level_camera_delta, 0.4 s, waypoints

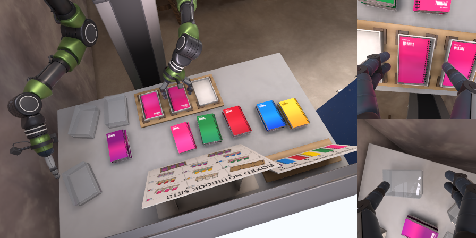R -509 720 155, -19 91 -37, -61 19 77, 102, tips 0 -60 146, 12 59 147, -12 59 146. L -52 788 476, 5 98 -19, -96 -1 -27, 96, tips 0 57 146, 12 -56 147, -12 -56 147. Base. Camera 881, -5 91 40, 100 6 0

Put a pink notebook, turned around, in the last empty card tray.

R500501499500500500501t500500500i500500500m500500500 L525497337518497506502t500501500i500499500m500499500 B500500500
